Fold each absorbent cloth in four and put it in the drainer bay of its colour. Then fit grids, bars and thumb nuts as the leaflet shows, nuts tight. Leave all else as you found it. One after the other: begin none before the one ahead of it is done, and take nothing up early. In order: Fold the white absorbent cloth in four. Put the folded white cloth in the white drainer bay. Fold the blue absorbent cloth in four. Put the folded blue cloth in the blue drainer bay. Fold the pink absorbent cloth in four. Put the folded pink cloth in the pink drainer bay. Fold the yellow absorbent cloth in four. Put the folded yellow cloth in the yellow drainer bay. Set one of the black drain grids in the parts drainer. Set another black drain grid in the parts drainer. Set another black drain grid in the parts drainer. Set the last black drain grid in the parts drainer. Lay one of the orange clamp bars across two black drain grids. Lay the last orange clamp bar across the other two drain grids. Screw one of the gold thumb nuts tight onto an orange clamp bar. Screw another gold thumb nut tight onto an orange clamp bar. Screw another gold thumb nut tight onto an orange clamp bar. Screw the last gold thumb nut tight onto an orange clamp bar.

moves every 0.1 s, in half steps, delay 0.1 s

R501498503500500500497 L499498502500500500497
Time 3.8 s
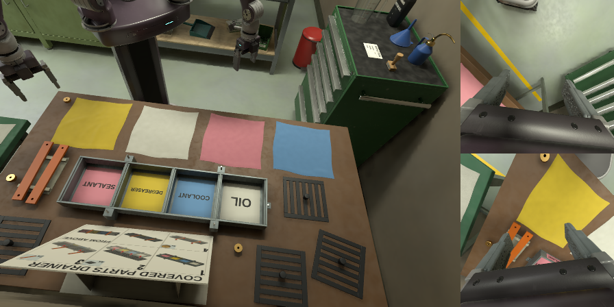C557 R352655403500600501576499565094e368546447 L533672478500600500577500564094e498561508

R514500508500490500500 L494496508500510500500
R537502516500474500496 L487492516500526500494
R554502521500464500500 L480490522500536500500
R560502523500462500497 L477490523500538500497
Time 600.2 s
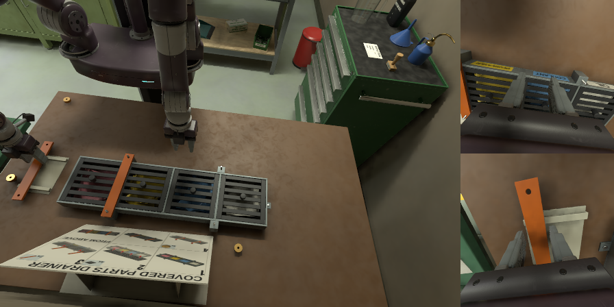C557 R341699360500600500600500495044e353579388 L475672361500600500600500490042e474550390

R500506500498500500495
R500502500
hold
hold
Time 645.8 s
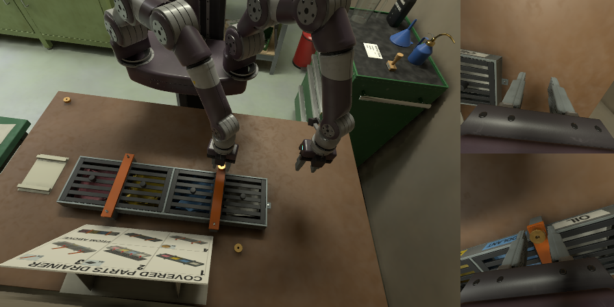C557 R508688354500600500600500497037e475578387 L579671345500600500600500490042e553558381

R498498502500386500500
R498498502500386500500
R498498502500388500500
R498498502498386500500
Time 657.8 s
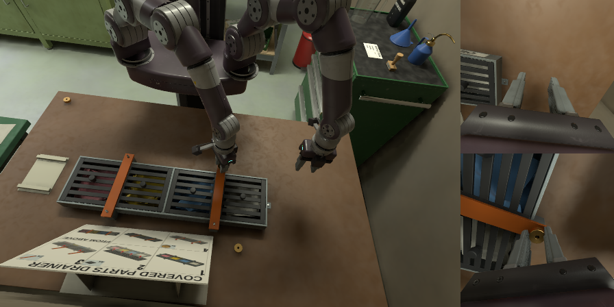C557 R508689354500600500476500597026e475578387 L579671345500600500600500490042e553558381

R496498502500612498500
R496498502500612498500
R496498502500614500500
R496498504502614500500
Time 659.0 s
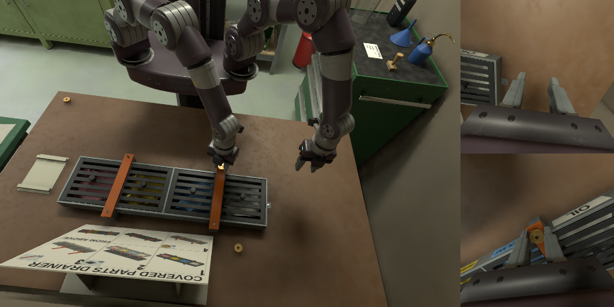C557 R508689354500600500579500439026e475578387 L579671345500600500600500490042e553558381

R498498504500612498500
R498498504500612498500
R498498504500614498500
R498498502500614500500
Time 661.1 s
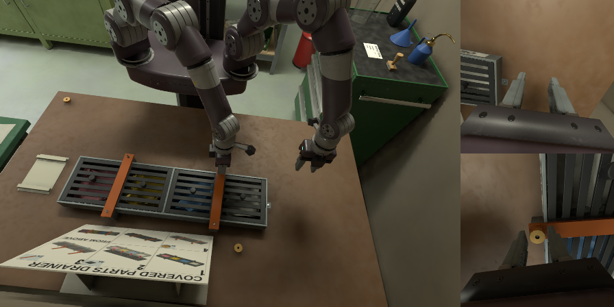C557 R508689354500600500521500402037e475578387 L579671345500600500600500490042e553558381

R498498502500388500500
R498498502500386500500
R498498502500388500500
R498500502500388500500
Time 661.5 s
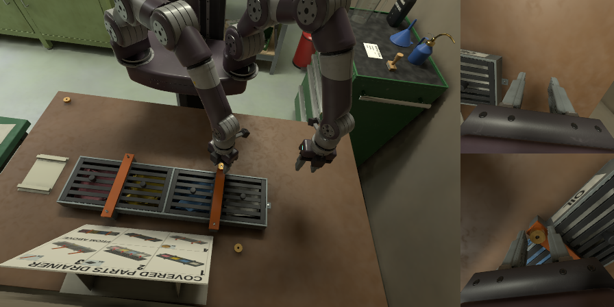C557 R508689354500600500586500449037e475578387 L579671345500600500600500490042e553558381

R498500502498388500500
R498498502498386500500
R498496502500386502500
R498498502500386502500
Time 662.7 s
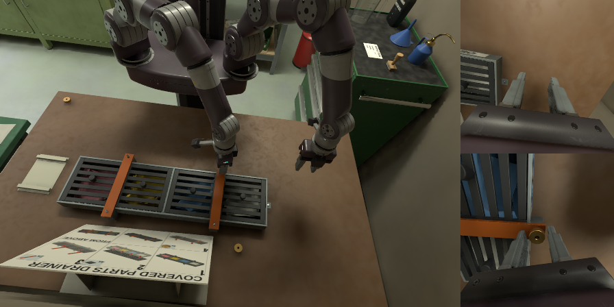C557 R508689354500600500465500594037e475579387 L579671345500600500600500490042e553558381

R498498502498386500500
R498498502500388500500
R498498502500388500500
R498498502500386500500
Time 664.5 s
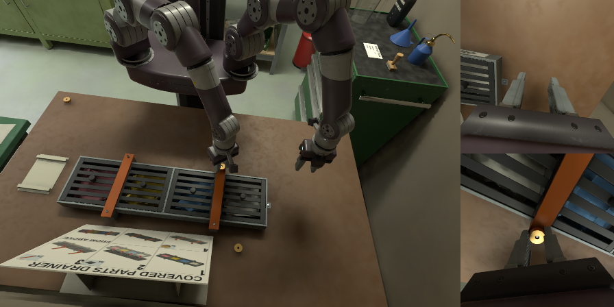C557 R508689354500600500414500449026e475579387 L579671345500600500600500490042e553558381

R498498502500508500500
R498498502500546500500
R498498502500586500500
R496498502500608498500
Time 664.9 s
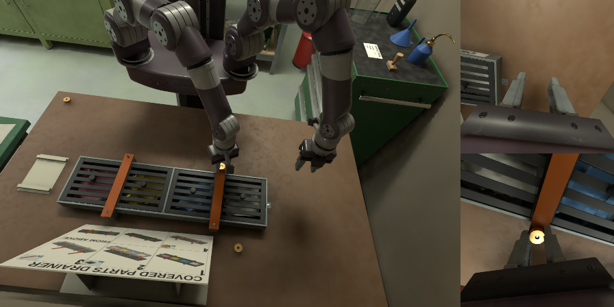C557 R508689354500600500402500479026e475579387 L579671345500600500600500490042e553558381

R496498502500612498500
R496498502500612500500
R496498502500612500500
R496498502500614500500
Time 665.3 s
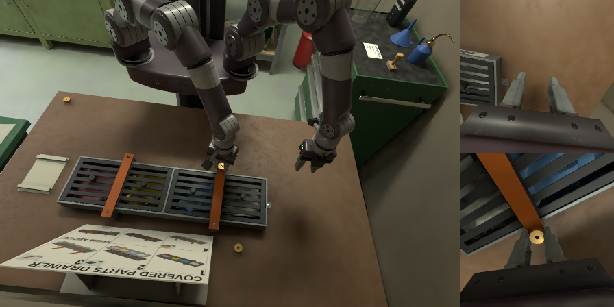C557 R508689354500600500418500557026e475578387 L579671345500600500600500490042e553558381

R496498502500614500500
R496498502500612498500
R496498502500612498500
R496498502500614500500
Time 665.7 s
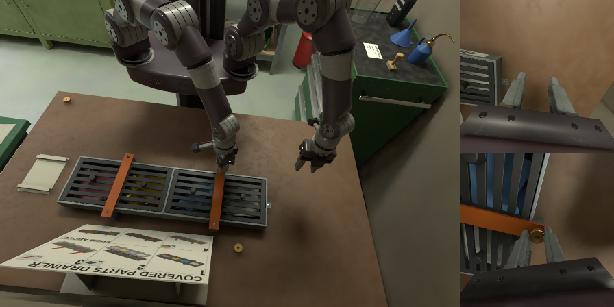C557 R508689354500600500486500599026e475578387 L579671345500600500600500490042e553558381

R496498502502614500500
R496498502502612500500
R496498502500612500500
R496498502500614500500
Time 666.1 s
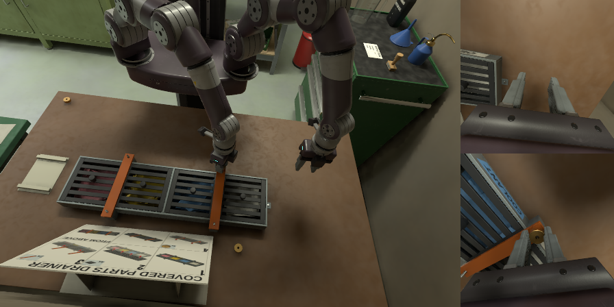C557 R508689354500600500563500577026e475579387 L579671345500600500600500490042e553558381

R496498502500612498500
R496498502500612498500
R496498502500614498500
R496498502502614498500
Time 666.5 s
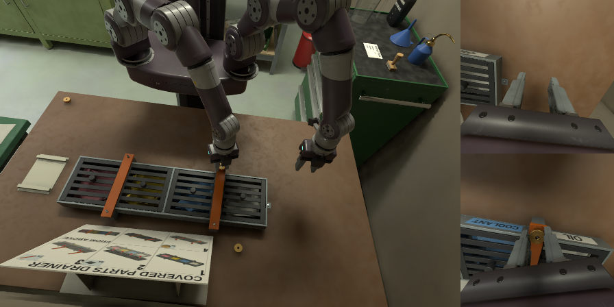C557 R508689354500600500600500507026e475579387 L579671345500600500600500490042e553558381

R496498502502614498500
R496498502500612500500
R496498502500612500500
R496498502500614500500
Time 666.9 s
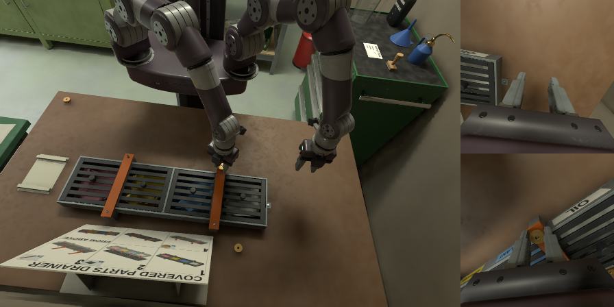C557 R508689354500600500573500431026e475579387 L579671345500600500600500490042e553558381

R496498502500612500500
R498498502500612498500
R498498502500612498500
R498498502500612500500
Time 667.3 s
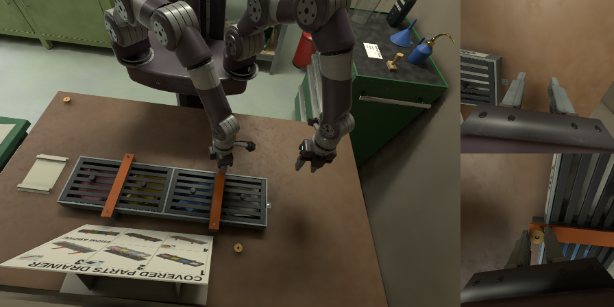C557 R508689354500600500499500400026e475579387 L579671345500600500600500490042e553558381

R498498502500606500500
R498498502500568500500
hold
R496498502500504500500
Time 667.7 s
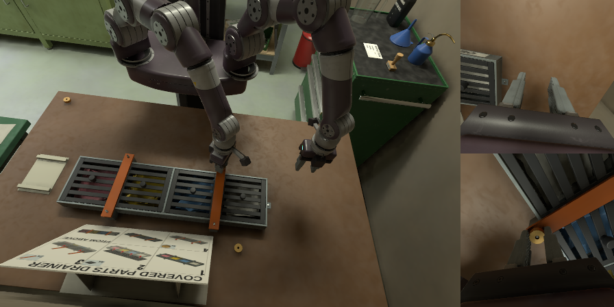C557 R508689354500600500451500413026e475579387 L579671345500600500600500490042e553558381

hold
hold
hold
R498498502500500500515
R498498502500500500511
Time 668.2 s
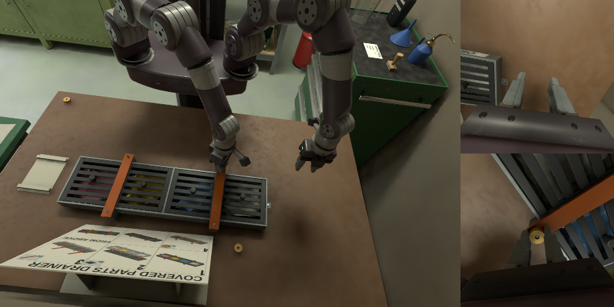C557 R508689354500600500450500413041e475579387 L579671345500600500600500490042e553558381

R498498502
hold
R498498502500492500500
R498498502500454500500
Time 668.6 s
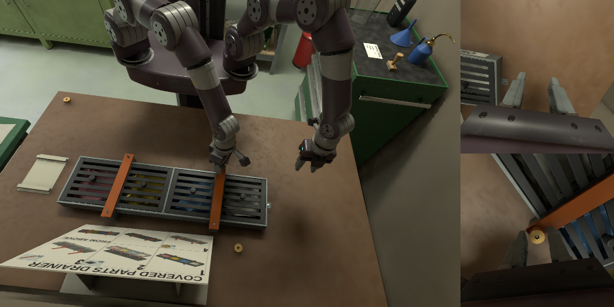C557 R508689354500600501452500412037e475579387 L579671345500600500600500490042e553558381

R498498502498414500500
R498498502498392500500
R498498502500386500500
R498498502500386500500
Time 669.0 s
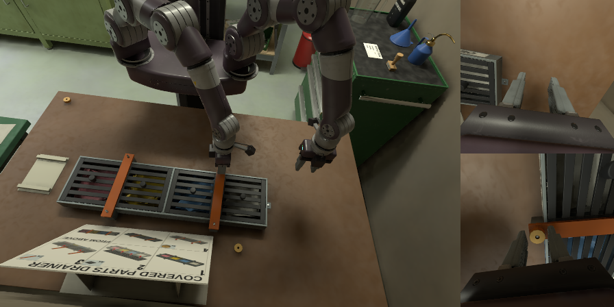C557 R508689354500600500521500402037e475579387 L579671345500600500600500490042e553558381

R498498502500388500500
R498498502500388500500
R498498502500386502500
R498498502500388502500
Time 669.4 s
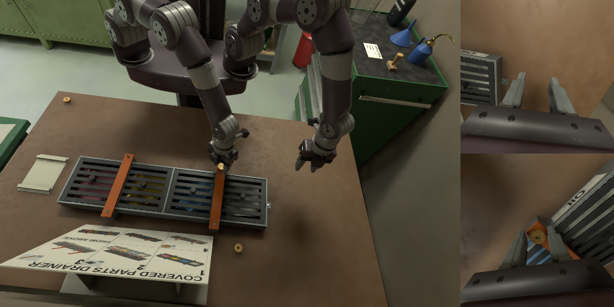C557 R508689354500600500586500448037e475579387 L579671345500600500600500490042e553558381

R498498502500386500500
R498498502500388500500
R498498502500386500500
R498498502500386500500
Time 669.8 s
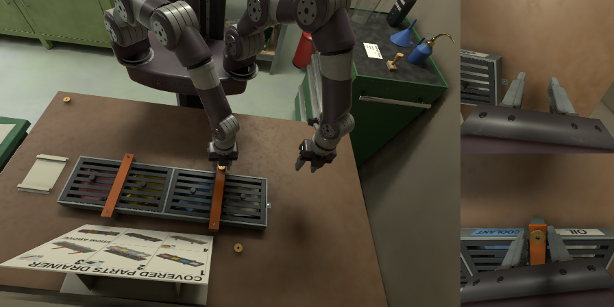C557 R508689354500600500596500528037e475579387 L579671345500600500600500490042e553558381

R498498502498388500500
R498498502498388500500
R498498502500388502500
R498498502500386502500
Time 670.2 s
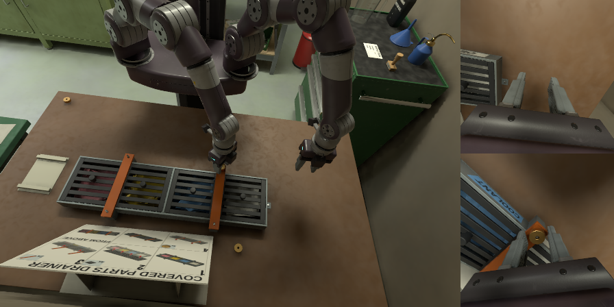C557 R508689354500600500545500589037e475578387 L579671345500600500600500490042e553558381

R498498502500386500500
R498498502500386500500
R498498502498388500500
R498498502498388500500
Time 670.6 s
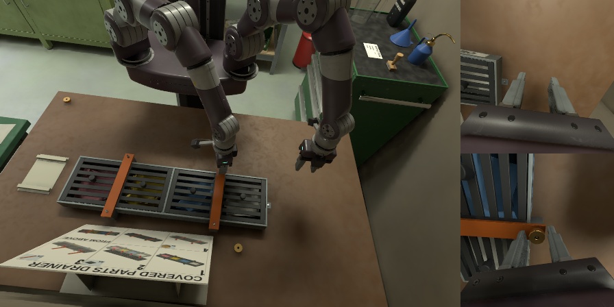C557 R508689354500600500465500594037e475578387 L579671345500600500600500490042e553558381

R498498502500388500500
R498498502500388500500
R498498500498388500500
R498498502498386500500
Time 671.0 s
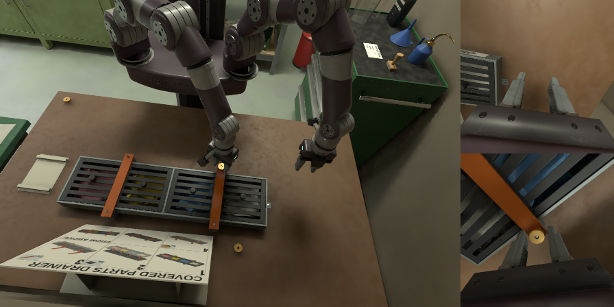C557 R508689354500600500407500538037e475578387 L579671345500600500600500490042e553558381

R498498502500388500500
R498498502500386500500
R498498502498394500500
R498498502498432500500
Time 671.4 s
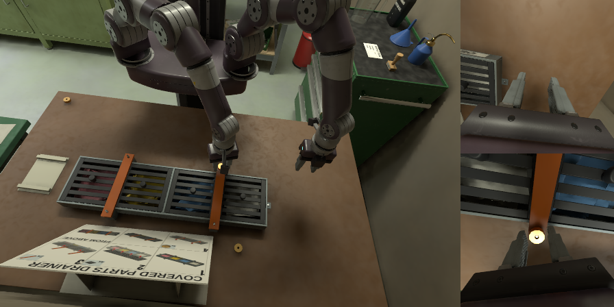C557 R508689354500600500409500460037e475578387 L579671345500600500600500490042e553558381

R498498502500474500500
hold
R498500502500500500481
hold
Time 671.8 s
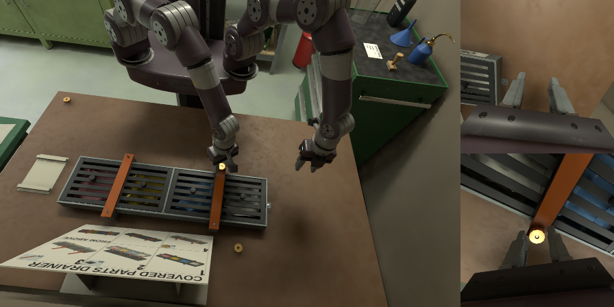C557 R508689354500600500414500449033e475579387 L579671345500600500600500490042e553558381

R498498502
hold
R498498502500502500490
R498498502500502500490
hold
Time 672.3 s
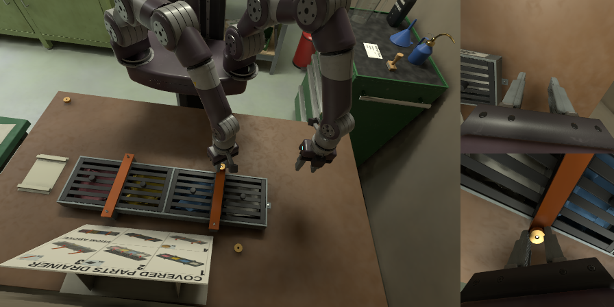C557 R508689354500600500414500450026e475579387 L579671345500600500600500490042e553558381

hold
R498498502500506500500
R498498502500544500500
R498498502500588500500
R498498502500610498500
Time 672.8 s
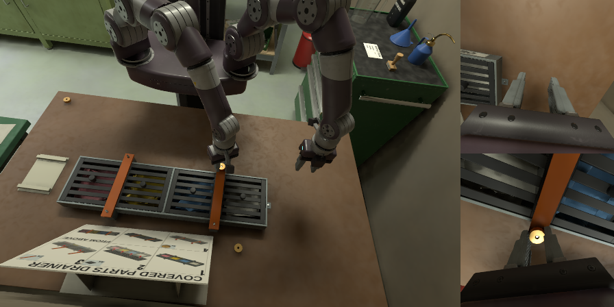C557 R508689354500600500402500478026e475579387 L579671345500600500600500490042e553558381

R498498500500614498500
R496498500500612500500
R496498502500616500500
R498498504500614500500
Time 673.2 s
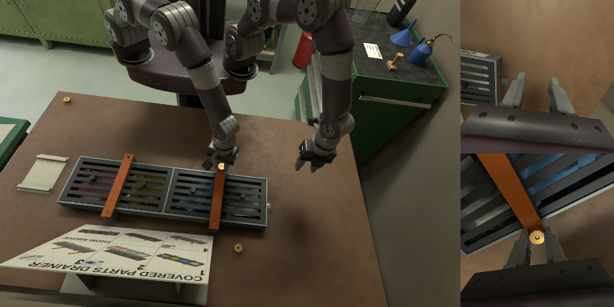C557 R508689354500600500418500557027e475579387 L579671345500600500600500490042e553558381

R498498504500614498490
R496498502500614498490
R496498502500614498490
R498498502502614500500
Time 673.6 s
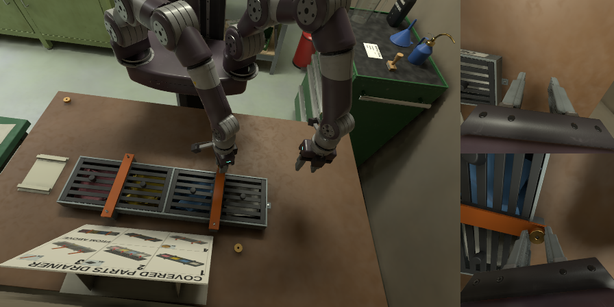C557 R508689354500600499486501599028e475578387 L579671345500600500600500490042e553558381

R498498502502614500500
R498500502500614498500
R498500502498614498500
R498498502500614500500
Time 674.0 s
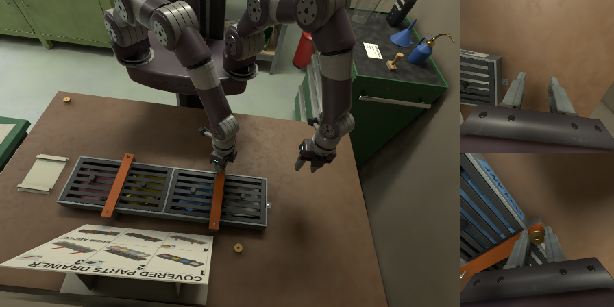C557 R508689354500600500562500578027e475579387 L579671345500600500600500490042e553558381

R498498502500614500500
R498498500500614500500
R498498500500616498500
R498498502500616498500
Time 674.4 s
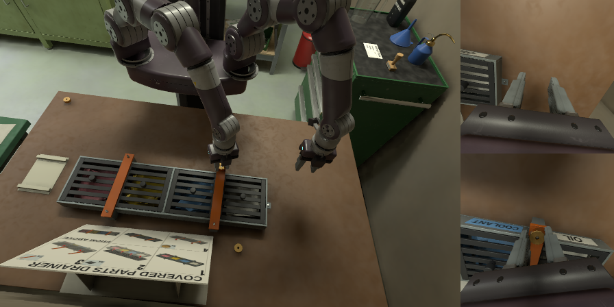C557 R508689354500600500600500507028e475579387 L579671345500600500600500490042e553558381

R496498502500616500500
R496498502500614500500
R496500502500614498500
R496500502500614498500
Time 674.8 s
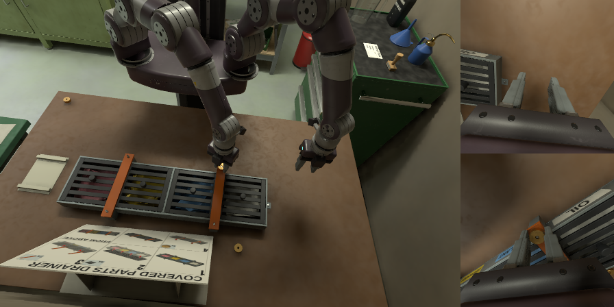C557 R508689354500600500573500432027e475579387 L579671345500600500600500490042e553558381

R496498502500614500500
R498498504500614500500
R498498504500614500500
R498500502500616498490
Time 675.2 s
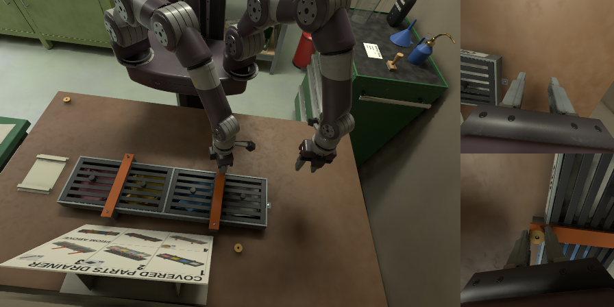C557 R508689354500600501500501400027e475579387 L579671345500600500600500490042e553558381

R498500502500608498490
R498498502500570500490
R498498502
hold
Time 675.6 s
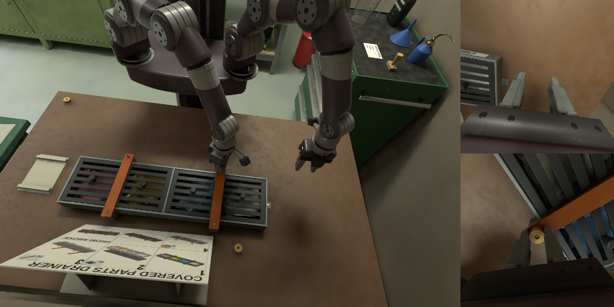C557 R508689354500600501451501413027e475579387 L579671345500600500600500490042e553558381

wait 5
R498498502498500500515
R498498502498500500511
hold
hold
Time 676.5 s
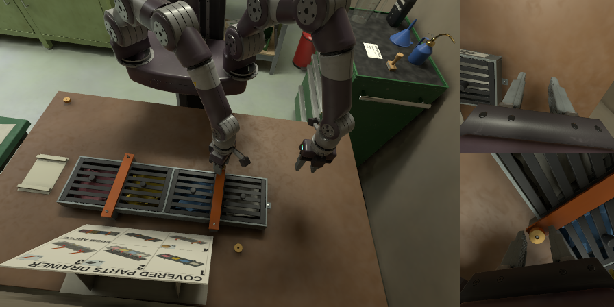C557 R508689354500600500451500413038e475579387 L579671345500600500600500490042e553558381

R498498502500476500500
R498498502500432500500
R498498502500400500500
R498498502500388500500
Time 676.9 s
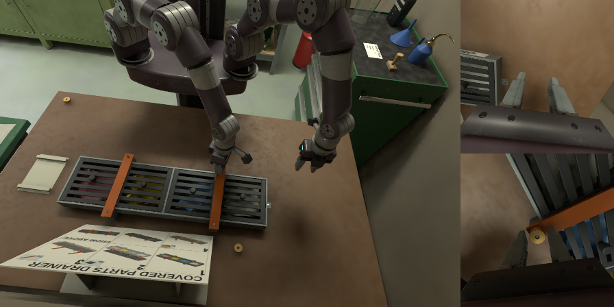C557 R508689354500600500480500402038e475579387 L579671345500600500600500490042e553558381

R498498502500386500500
R498498502500388500500
R498498502500388500500
R498498502500386500500
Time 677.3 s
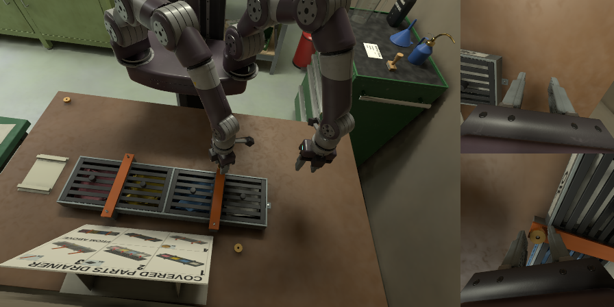C557 R508689354500600500558500419038e475579387 L579671345500600500600500490042e553558381

R498498502500386500500
R498498500500388502500
R498498500498388502500
R498498502500386500500
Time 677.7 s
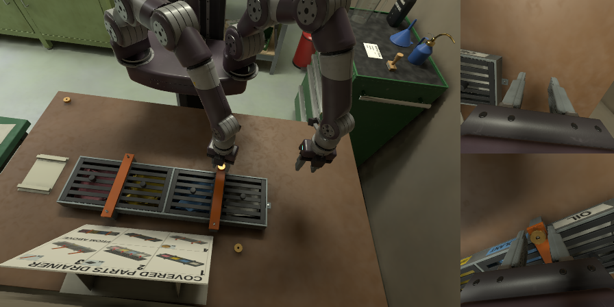C557 R508689354500600500599500487038e475579387 L579671345500600500600500490042e553558381

R498498504500386500500
R498498502500388500500
R498498502500388500500
R498498502500388500500
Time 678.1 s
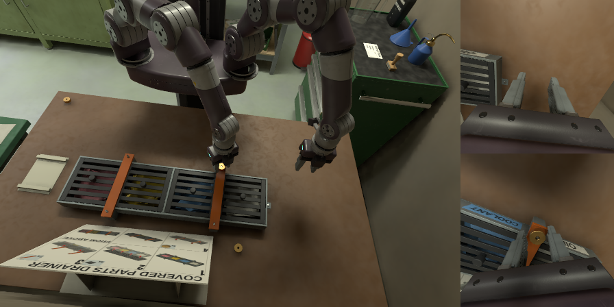C557 R508689354500600500576500565038e475579387 L579671345500600500600500490042e553558381

R498500502498388500500
R498498502498388500500
R498498502498388502500
R498498502500388502500
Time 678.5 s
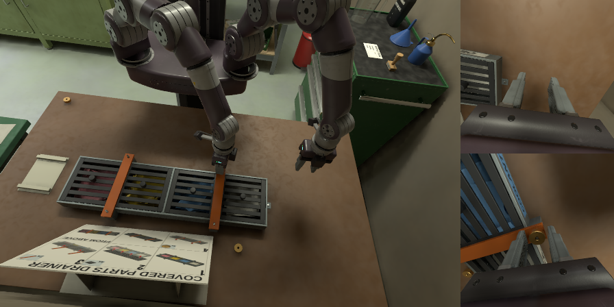C557 R508689354500600500505500600038e475579387 L579671345500600500600500490042e553558381

R498498502500386500500
R498498500500388500500
R498498502498388500500
R498498502498388500500
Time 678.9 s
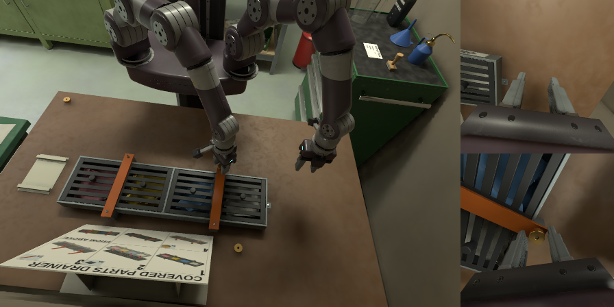C557 R508689354500600500430500572038e475579387 L579671345500600500600500490042e553558381

R498498502500386500500
R498498502500386500500
R498498502498386500500
R498498502498386500500
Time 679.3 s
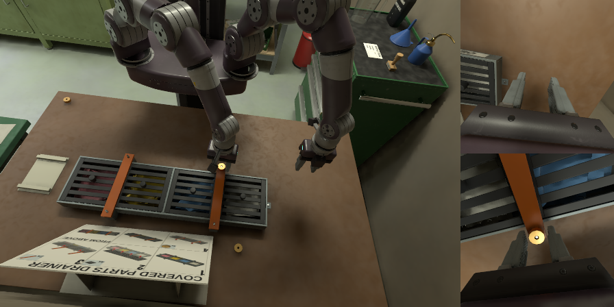C557 R508689354500600500400500498038e475579387 L579671345500600500600500490042e553558381

R498498502500412500500
R498498502500456500500
hold
hold
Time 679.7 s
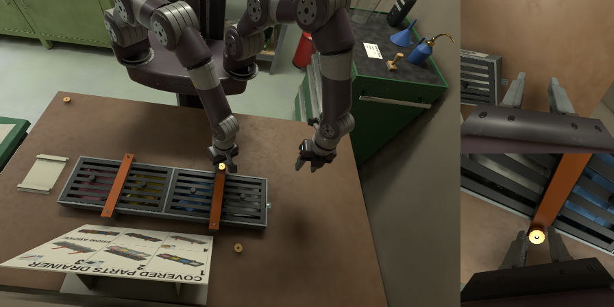C557 R508689354500600500414500449038e475579387 L579671345500600500600500490042e553558381

R498498502500502500481
hold
hold
hold
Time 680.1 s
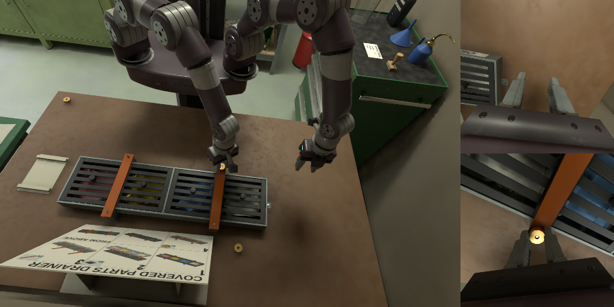C557 R508689354500600500414500449027e475579387 L579671345500600500600500490042e553558381

R498498502500500500490
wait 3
R498498502500508500500
R498498500500546500500
R498498500500586500500
R498498502500608498500
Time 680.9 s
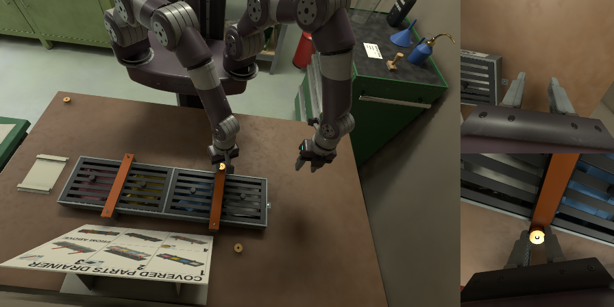C557 R508689354500600501402500478028e475579387 L579671345500600500600500490042e553558381

R496498502500614500500
R496498502500614500500
R496500502500616500500
R496500502500614498500
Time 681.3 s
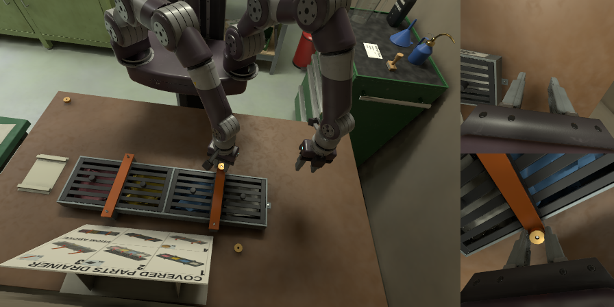C557 R508689354500600500418500557027e475579387 L579671345500600500600500490042e553558381

R498500502500612498500
R498498504500614498500
R498498504500616500500
R498498502500614500500
